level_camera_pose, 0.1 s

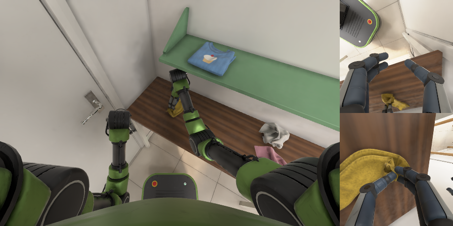R 20 676 460, -24 89 -38, -48 -45 -75, 0, tips 0 -7 145, 12 5 146, -12 6 147. L -225 654 311, 4 100 7, -55 -4 83, 34, tips 0 26 145, 12 -25 146, -12 -25 146. Base. Camera 1531, 0 85 52, 100 0 0
R505669365476589462452455425000t500500500i500500500m500500500 L444664328504600507445496583034t500500500i500500500m500500500 B500500500

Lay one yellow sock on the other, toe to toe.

R508670368473584453459446427000t500523487i500483491m500479489 Lt500501500
